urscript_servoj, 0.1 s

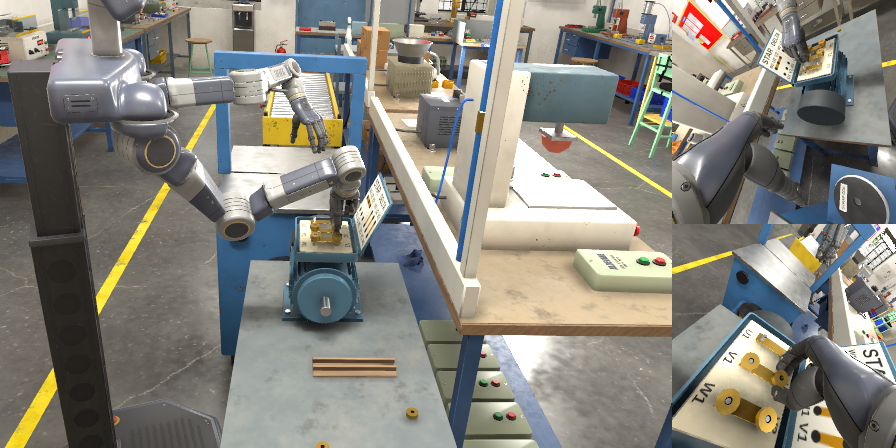R joints -22 47 36 76 10 -107 -72, 551 -94 994, 0 -1 -100, 35 94 -1, 22, tips 15 28 124, 23 66 125, 6 64 125, -10 40 66, -21 39 59. L joints -3 95 95 51 -63 -106 -113, 594 299 1092, 0 0 -100, -34 94 0, 96, tips 15 12 123, 21 -106 124, 4 -106 125, -13 -107 122, -28 -104 102. Torso joints 661. Base. Camera 10 -1350 1631, 36 83 -42, 93 -37 5
servoj([-0.3908, 0.8225, 0.6328, 1.3283, 0.1787, -1.8653, -1.2631]) # right
rq_move(196) # right
set_thumb([0.015, 0.028, 0.124]) # right
set_index([0.023, 0.066, 0.125]) # right
set_middle([0.006, 0.064, 0.125]) # right
set_ring([-0.010, 0.040, 0.066]) # right
set_little([-0.021, 0.039, 0.059]) # right
servoj([-0.0532, 1.6549, 1.6539, 0.8933, -1.1030, -1.8425, -1.9790]) # left
rq_move(0) # left
set_thumb([0.015, 0.012, 0.123]) # left
set_index([0.021, -0.106, 0.124]) # left
set_middle([0.004, -0.106, 0.125]) # left
set_ring([-0.013, -0.107, 0.122]) # left
set_little([-0.028, -0.104, 0.102]) # left
set_torso([0.661])
set_base([0.000, 0.000, 0.0000])

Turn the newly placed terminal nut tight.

servoj([-0.3906, 0.8236, 0.6342, 1.3274, 0.1771, -1.8660, -1.2581]) # right
rq_move(245) # right
set_thumb([0.017, 0.047, 0.118]) # right
set_index([0.022, 0.057, 0.123]) # right
set_middle([0.006, 0.057, 0.122]) # right
set_ring([-0.010, 0.040, 0.064]) # right
set_little([-0.020, 0.039, 0.056]) # right
set_base([0.000, 0.000, -0.0001])
